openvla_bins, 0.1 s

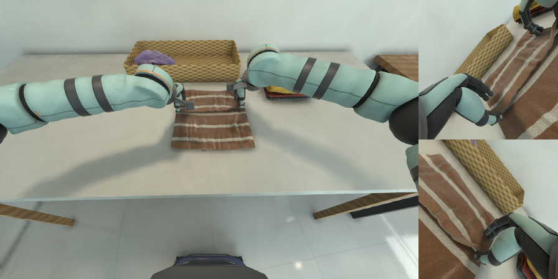R 108 -139 554, 1 61 79, -10 -79 61, 33, tips 12 17 104, 18 62 105, 3 62 105. L -97 -117 521, 1 44 90, -9 89 -44, 33, tips 12 -16 105, 18 -62 105, 3 -62 106. Base. Head 0 34. Camera 399, 0 -58 -81

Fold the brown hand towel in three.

128 131 127 126 129 127 104 128 128 128 128 128 128 128 128 128 128 130 124 126 127 128 104 128 128 128 128 128 128 128 128 128 128 128 128 128 128
